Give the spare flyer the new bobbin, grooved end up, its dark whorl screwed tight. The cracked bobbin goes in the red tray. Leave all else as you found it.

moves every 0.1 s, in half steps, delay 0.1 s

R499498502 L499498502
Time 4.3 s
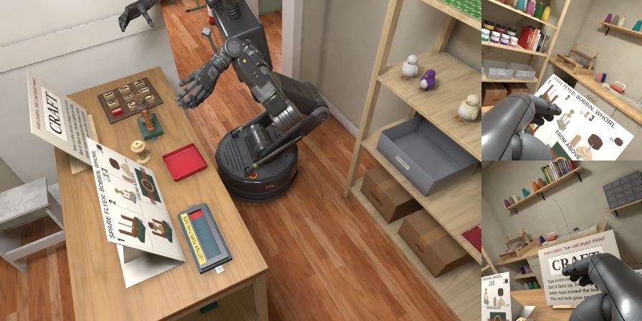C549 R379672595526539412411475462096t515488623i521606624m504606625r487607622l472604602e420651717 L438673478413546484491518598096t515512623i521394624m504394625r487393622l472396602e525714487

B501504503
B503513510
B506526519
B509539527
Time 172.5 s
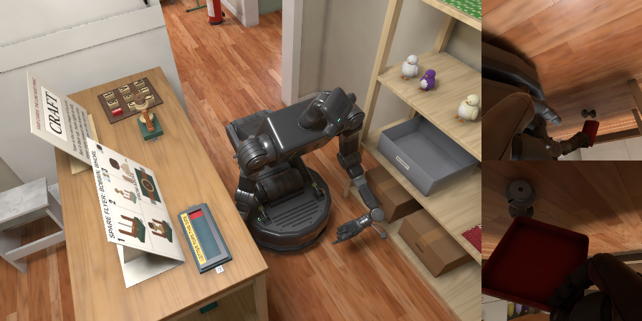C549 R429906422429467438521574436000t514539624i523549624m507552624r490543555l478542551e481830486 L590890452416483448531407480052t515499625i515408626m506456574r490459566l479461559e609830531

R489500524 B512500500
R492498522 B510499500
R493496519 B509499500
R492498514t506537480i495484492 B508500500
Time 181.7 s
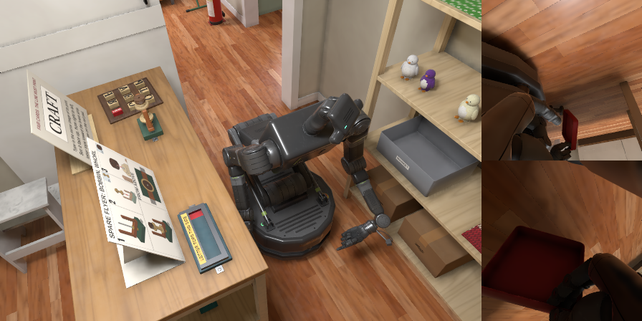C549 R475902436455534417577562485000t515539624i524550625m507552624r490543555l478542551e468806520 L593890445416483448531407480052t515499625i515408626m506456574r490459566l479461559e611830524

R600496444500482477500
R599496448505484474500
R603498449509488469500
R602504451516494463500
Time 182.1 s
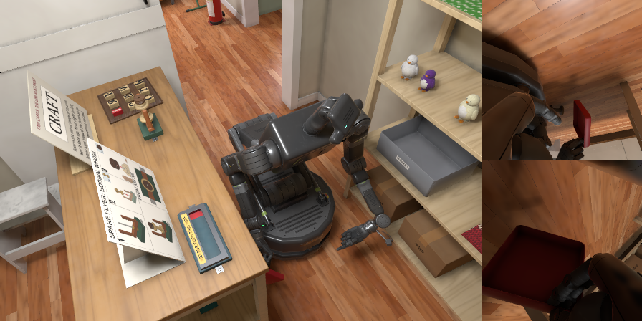C549 R496902424472542414587548495000t515539624i524550625m507552624r490543555l478542551e466812512 L593890445416483448531407480052t515499625i515408626m506456574r490459566l479461559e611830524

R594508454523500462500
R579512461530506460500
R563512468534514460500
R548514475536518460500e516524459
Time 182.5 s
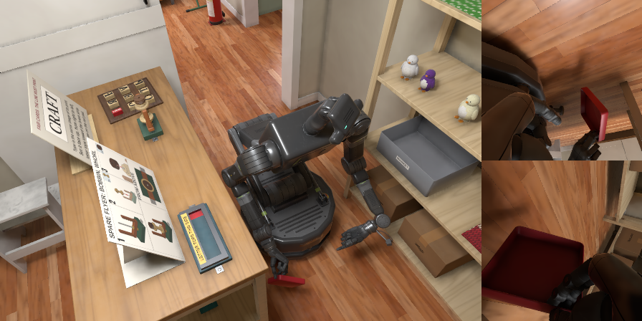C549 R515906416484562423597523499000t515539624i524550625m507552624r490543555l478542551e468820501 L593890445416483448531407480052t515499625i515408626m506456574r490459566l479461559e611830524

R539514483538522463500e519520467
R532510484538524463500e508518462
R527508485537526465500e495514457
R525506486537526465500e486510452
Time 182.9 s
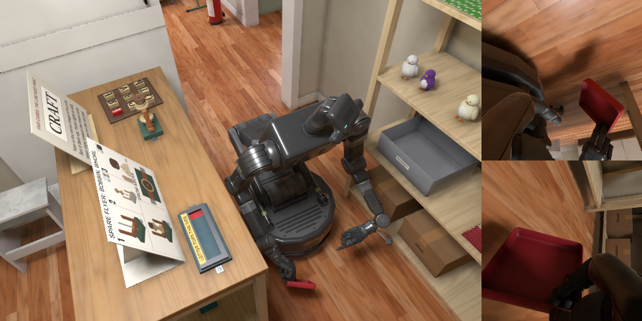C549 R523909412493583444599499486000t515539624i524550625m507552624r490543555l478542551e470823493 L593890445416483448531407480052t515499625i515408626m506456574r490459566l479461559e611830524

R525504486537526465500e493510457
R524500488536528467500e498510465
R524496488536528467500e496508464
R525492486536528467500e501506468
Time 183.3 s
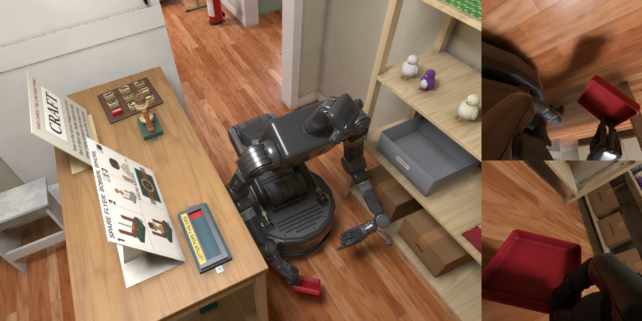C549 R529911410506594467592482464000t515539624i524550625m507552624r490543555l478542551e469825485 L593890445416483448531407480052t515499625i515408626m506456574r490459566l479461559e611830524

R525490486537528465500
R526488486536528467500
R529486485538526467500
R532482484540526468500e508508473
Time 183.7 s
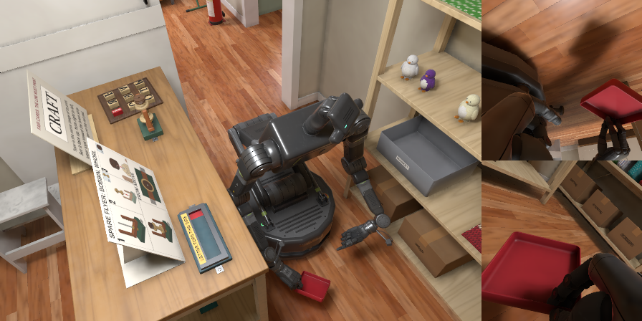C549 R535910408525596489577473441000t515539624i525550625m507552624r490543555l478542551e472827480 L593890445416483448531407480052t515499625i515408626m506456574r490459566l479461559e611830524

R534478483539526470500e502506467
R538476484540524472500
R543474482544522474500
R554472482546520481500
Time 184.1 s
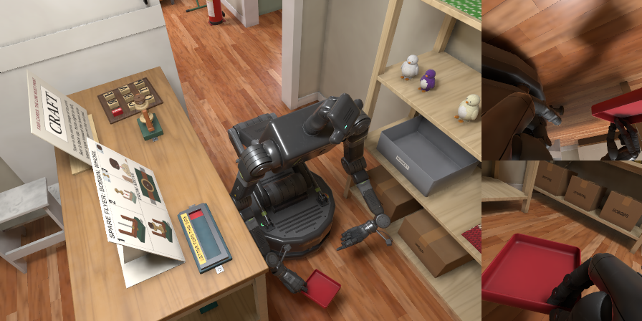C549 R543905406545589510559479422000t515539624i525550625m507552624r490543555l478542551e473828474 L593890445416483448531407480052t515499625i515408626m506456574r490459566l479461559e611830524

R558470481543516493500
R552472481533510504500
R539476481521506512500e524506471
R521486489511504511500e513504482
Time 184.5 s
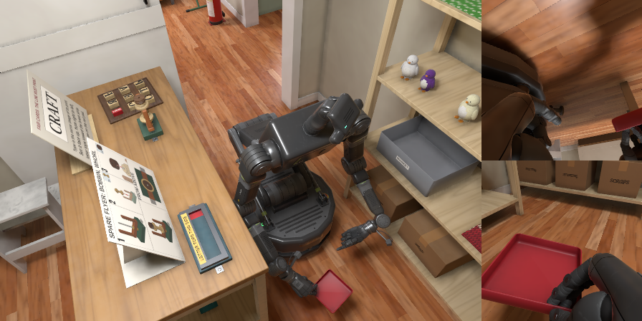C549 R554900402550582529550499414000t515539624i525550625m507552624r490543555l478542551e478830467 L593890445416483448531407480052t515499625i515408626m506456574r490459566l479461559e611830524

hold
hold
Rt506536480
hold
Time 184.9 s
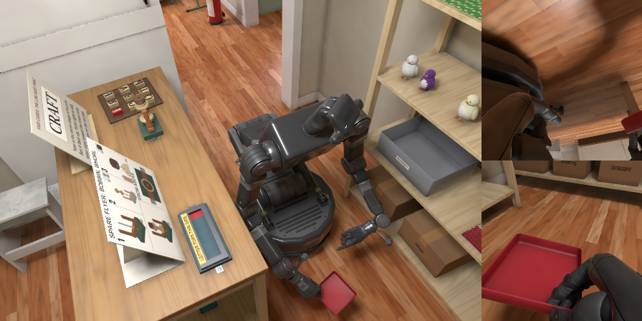C549 R556899401547583531549504413000t515539624i525550625m507552624r490543555l478542551e479830466 L593890445416483448531407480052t515499625i515408626m506456574r490459566l479461559e611830524

hold
hold
R497498501
hold
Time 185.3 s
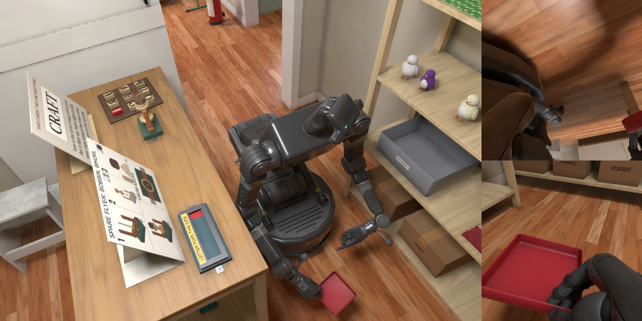C549 R556899401547583531549504413000t515539624i525550625m507552624r490543555l478542551e479830466 L593890445416483448531407480052t515499625i515408626m506456574r490459566l479461559e611830524

hold
hold
R501492498 L500494500
R501480496499500497500e497482492 L501482496498500499500e500484496
R502464494497500497500e494462487 L501466496e499464491
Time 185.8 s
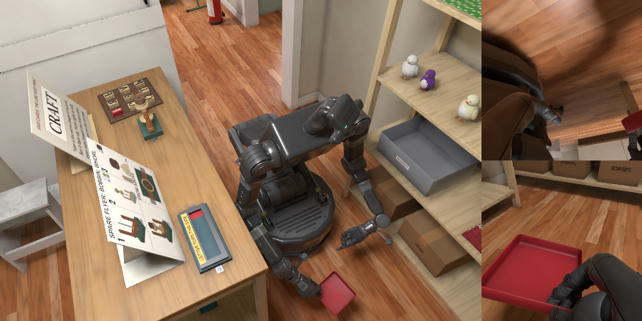C549 R556898401548583531549504413000t516539624i525550625m507552624r490543555l478542551e478829466 L593889445416483448531407480052t515499625i515408626m506456574r490459566l479461559e611829525

R504448495i493481490e497444486 L502450494498500499500e499446487
R501442498e497438490 L501444498e495442490
R501438498e497438492 L501440498498500499500e495440492
R500446500e498440493 L499448502e495440490
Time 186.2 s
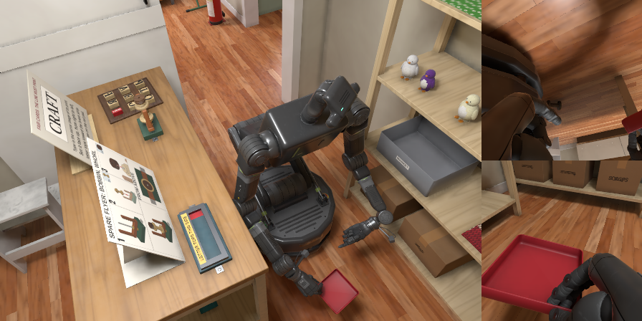C549 R556886400548582529549502413000t516539624i525550625m507552624r490543555l478542551e477817464 L593877444416482449531407482052t515499625i515408626m506456574r490459566l479461559e611818523

R499456502e502442494 L499456502e499442487
R499458502e504444495 L500456500e499442485
R500456500e506444496 L500456500e499442485
R499454502e507444498 L499456502e497442484
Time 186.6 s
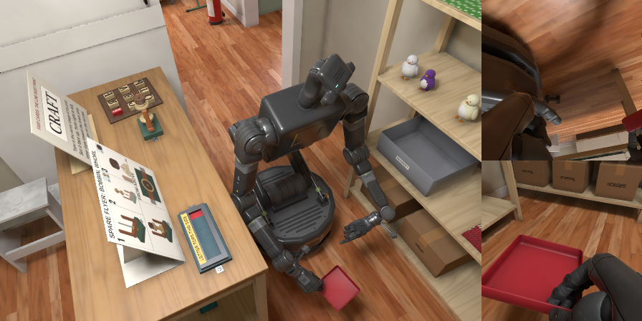C549 R556877400548582530549502413000t516539624i525550625m507552624r490543555l478542551e478805463 L593868444416482449531407482052t515499625i515408626m506456574r490459566l479461559e610806520

R499456502e509444499 L499458502e497440484
R499458502e510444497 L499458502e498440482
R499460502e511444498 L497460501e501440479
R497458503e511446500 L497458501502500501500e499440480
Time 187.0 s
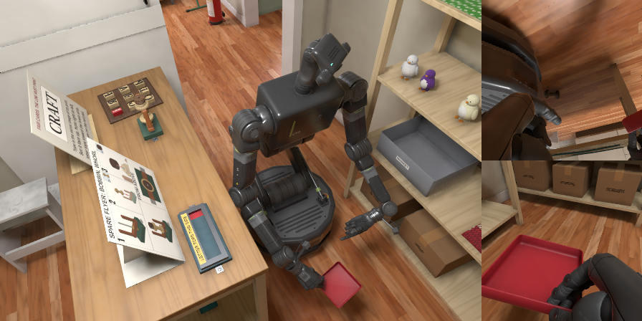C549 R556869400548582530549502413000t516539624i525550625m507552624r490543555l478542551e480794462 L593860444416482449531407482052t515499625i515408626m506456574r490459566l479461559e610794517

R499460504e513446500 L499458504e500440478
R499462504499500502500e515446501 L498460506e502438477
R499468504e522446500 L499468504503500499500e510432463
R497478503502500501500e522454498 L499480504e514434452
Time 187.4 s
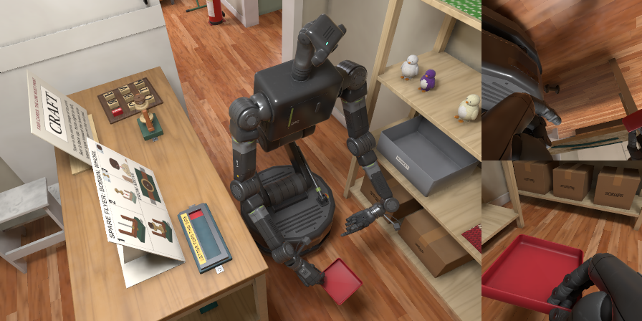C549 R556862401548583529549503413000t516539624i525550625m507552624r490543555l478542551e483782462 L593852445416482448531407481052t515499625i515408626m506456574r490459566l479461559e610780511

R498492506e517476500 L497492503e511462466
R499500504e506496502 L497500503e502490488
Re499504502 Le500504500
L503496499500502500500
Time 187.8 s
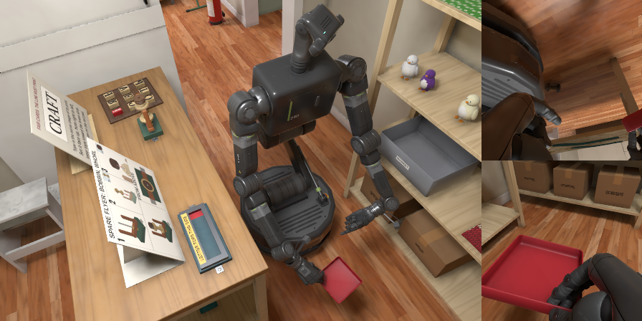C549 R556861401548582531549504413000t516539624i525550625m507552624r490543555l478542551e486779462 L593852445416483448531407480052t515499625i515408626m506456574r490459566l479461559e611775507

L500496500
L500496500500500500500
R510492502502496501500 L499508508501498496500
R529484502504492500500 L501522520502498490500
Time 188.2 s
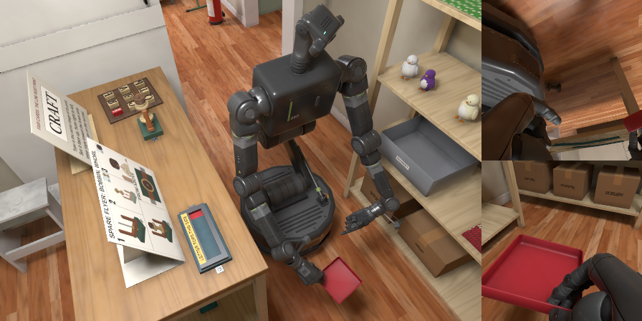C549 R556861401547583531550504414000t516539624i525550625m507552624r490543555l478542551e486779462 L593853446416484448530407480052t515499625i515408626m506456574r490459566l479461559e611775507

R557472502510484497500t505536480i493480489m498483489 L503538533500500483500
R580462504516478497500 L504548540500498478500
R592450505520474499500 L503550544503498475500
R594438506521472501500 L503552548504498474500
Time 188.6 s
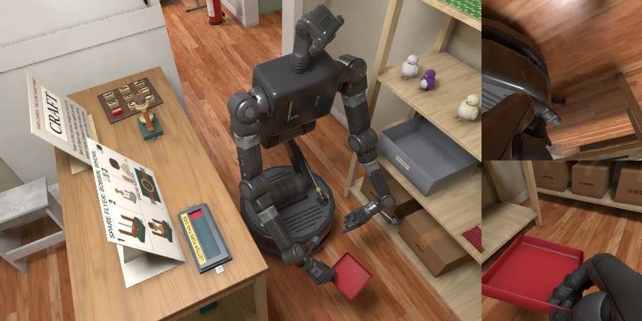C549 R571854403543578546562512422000t515539624i524551625m506551624r490543555l478542551e496775453 L593862453415496447517404479052t515499625i515408626m506456574r490459566l479461559e609778514

R590428504520472503500 L504550551501500475500
R583420506519472507500 L504548553499500474500
R577414506516476508500 L504546553500500472500
R571408503515478510500 L505544555500500472500
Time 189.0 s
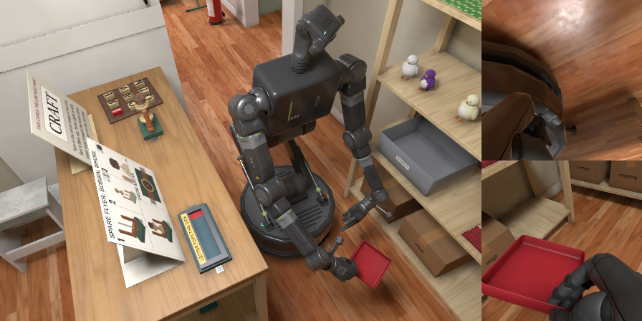C549 R588839404529572563574524438000t515539624i524551625m506551624r490543555l478542551e510766442 L594873464416512448499402479052t515499625i515408626m506456574r490459566l479461559e605781523

R567404504513480511500e555440450 L509540557500502472500
R562400504512484513500e547436449 L508538559501502470500
R556400504509488516500e540436455 L510536559499502470500
R555396506507490515500m499484490e541432460 L508532563499504470500
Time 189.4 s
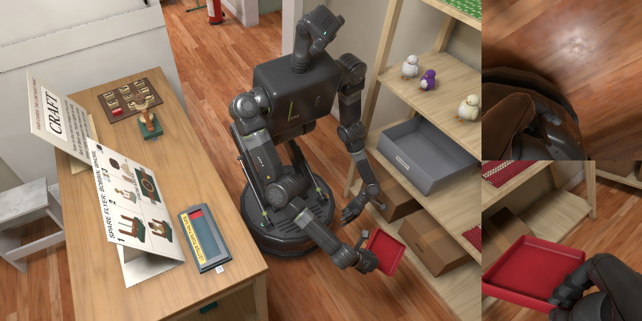C549 R600819405514568572578537449000t515539624i524551625m506551624r490543555l478542551e520754432 L596883476419528449479404480052t515499625i515408626m506456574r490459566l479461559e601782534

R551396511505490515500e539432464 L512528564499504468500
R548396514504494517500e535430468 L510524564497504467500
R547394518503496516500e532430472 L510518564497506467500
R545394521498498516500e531426475 L510512564497506469500
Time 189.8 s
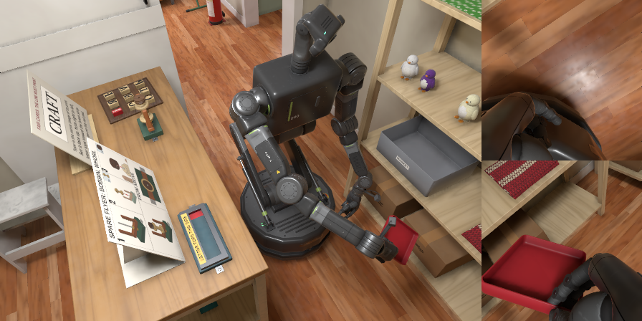C549 R611798408503567574575548454000t515539624i524551625m505551624r490543555l478542551e527739425 L599889489425545451457411483052t515499625i515408626m506456574r490459566l479461559e596782546

R543396527496500516500e527426478 L511508562495506468500e481488561
R541396533494502515500e527422480 L512502560495508468500e489484564
R537396538493502512500e524418481 L510496559495510468500e494480568
R535396543491504512500e521424489 L509490555495508468500e497478565
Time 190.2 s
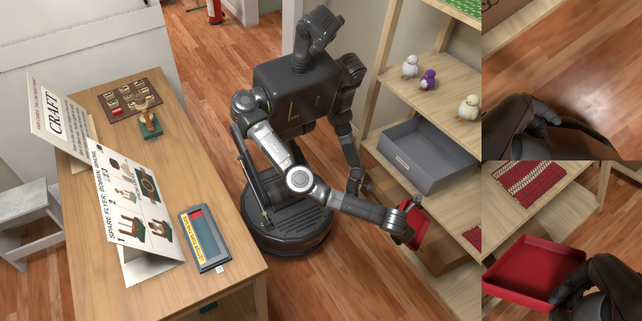C549 R619778414496570571569554451000t515539624i524551625m505551624r490543555l478542551e532723421 L602890501434559454438423489052t515499625i515408626m506456574r490459566l479461559e593778559

R529398547489506511500e517432494 L507488550494508472500e493478557
R526400555488506510500e515436495 L505486538494508476500e487482544
R520400559485508507500 L503488527496506483500
R515400563483510504500t504536480i493479488
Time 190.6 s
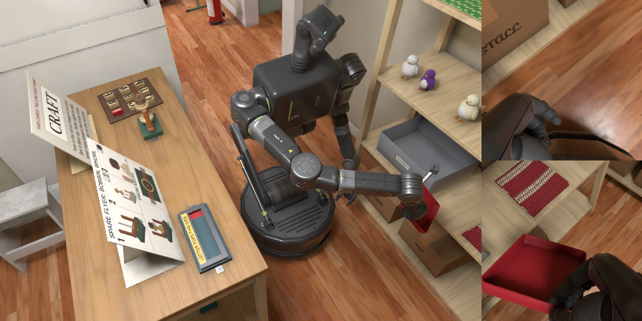C549 R625758424493576565562554443000t515539624i524551625m505551624r490543555l478542551e535710419 L604888510443568455425434496052t515499625i515408626m506456574r490459566l479461559e591775569

R506402564480510501500
R499404566479512499500e495426496
R489402569478512492500e487406495
R481404568475512486500e475398497
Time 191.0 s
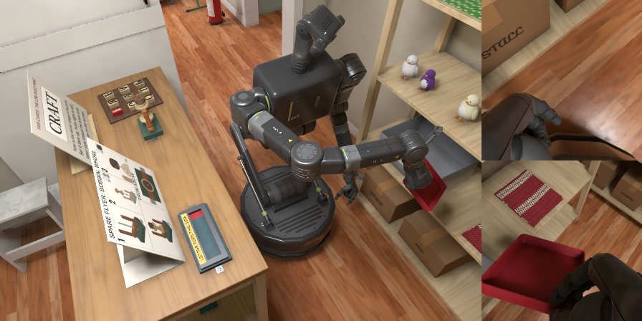C549 R626739438499585553557543431000t515539624i524551625m505551624r490543555l478542551e533694418 L604888510443568454425434496052t515499625i515408626m506456574r490459566l479461559e591774569

R471406566475512482500
R463406565474510477500
R456406560476508474500
R449410556475506469500
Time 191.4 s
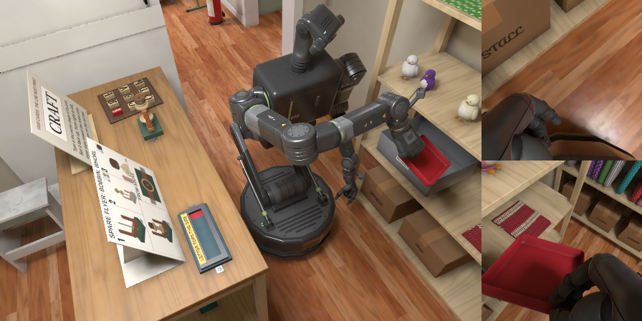C549 R620720450516592535557520420000t515539624i524550625m505551624r490543555l478542551e526676418 L604888510443568454425434496052t515499625i515408626m506456574r490459566l479461559e591774569

R443414553479504466500
R441418548479502464500
R448430540483500470500e456448505
R461450530488498476500
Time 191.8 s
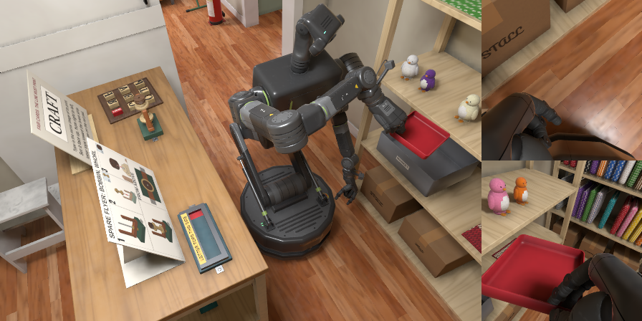C549 R610704460539590520557494418000t515539624i524550625m505551624r490543555l478542551e517664419 L604888510443568454425434496052t515499625i515408626m506456574r490459566l479461559e591774569

R477470517492498486500
R489486507
hold
hold
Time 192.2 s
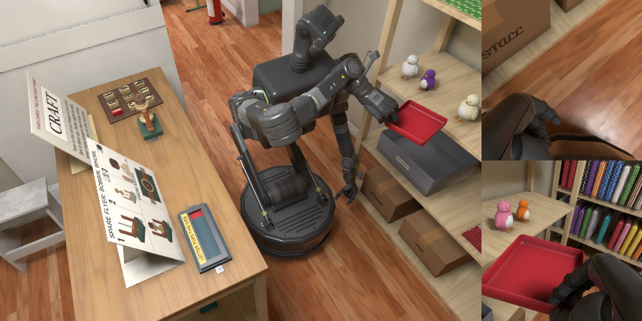C549 R607700462544588517557488419000t515539624i524550625m505551624r490543555l478542551e515662419 L604888510443568454425434496052t515499625i515408626m506456574r490459566l479461559e591774569

hold
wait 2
R497500497
hold
R497498497
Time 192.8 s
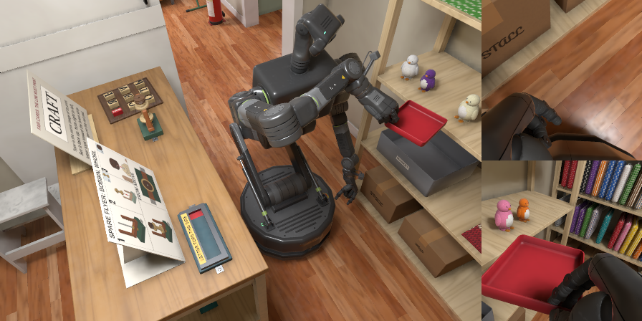C549 R607700462543588517557488419000t515539624i524550625m505551624r490543555l478542551e514662419 L604888510443568454425434496052t515499625i515408626m506456574r490459566l479461559e591774569

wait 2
B500500499
Rt503536480i493479488m499485491 B499499494
B499497487
B498495480
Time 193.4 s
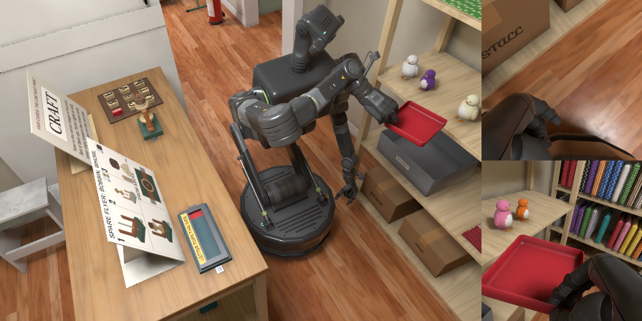C549 R606700461544588517556488418000t515539624i524550625m506552624r490543555l478542551e512662420 L604888509442568455425434497052t515499625i515408626m506456574r490459566l479461559e591774568

B497494474
B497492467
B496491461
L500498500 B495490455
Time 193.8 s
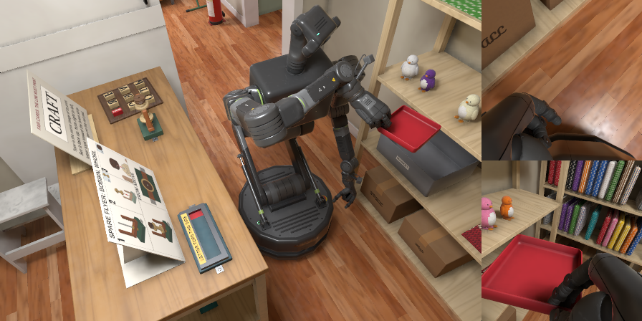C549 R597700455545588513549488413000t515539624i524550625m507552624r490543555l478542551e498662422 L599888503439568460425434503052t515499625i515408626m506456574r490459566l479461559e592774562

B495489449
B494487444
B493486439
B493485435
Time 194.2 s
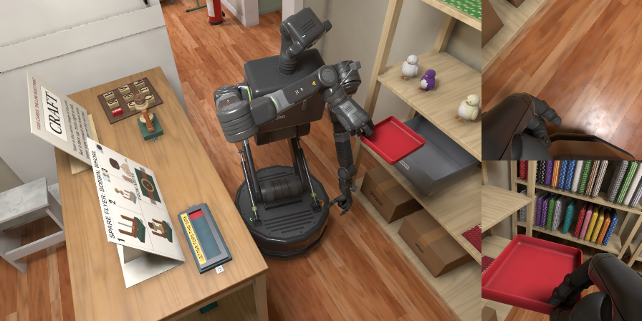C549 R580700446546588506534488407000t515539624i524550625m507552624r490543555l478542551e476662429 L589888493433568470426434515052t515499625i515408626m506456574r490459566l479461559e592774552

B493485431
B492484426
B491483422
B491482420
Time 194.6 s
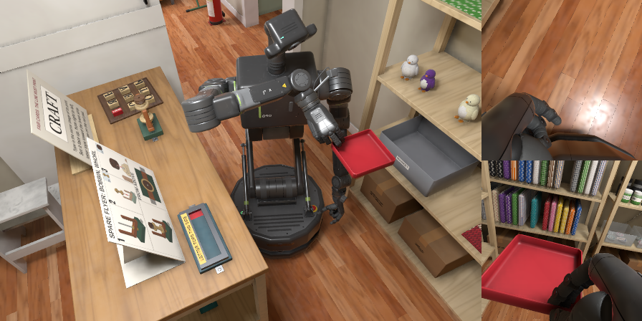C549 R555700437547588496514488402000t515539624i524550625m507552624r490543555l478542551e449662444 L574888482428568485431434531052t515499625i515408626m506456574r490459566l479461559e589774539

B491481419
B491481417
B491482417
B490482416
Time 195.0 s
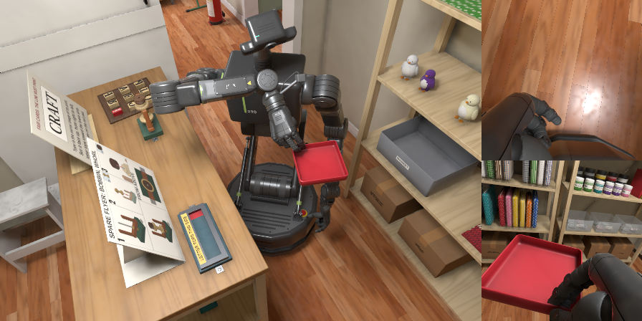C549 R524700435544588484489488401000t515539624i524550625m507552624r490543555l478542551e423662468 L553888474427568503441434547052t515499625i515408626m506456574r490459566l479461559e582774525

B490481415
B491481416
B491481417
B491482419
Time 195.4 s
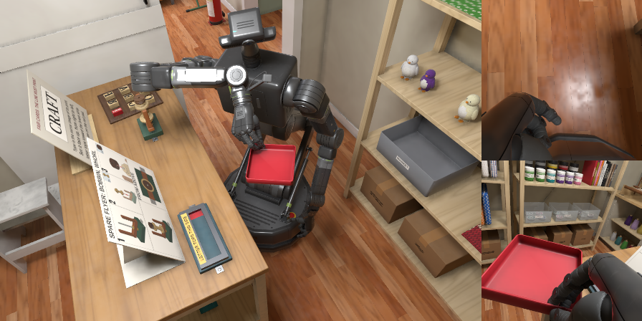C549 R493700441539588474464488407000t515539624i524550625m507552624r490543555l478542551e404662499 L531888471430568522455434560052t515499625i515408626m506456574r490459566l479461559e572774513

R499498502498500499500 B491482421
B491483423
B492484427
B493485432
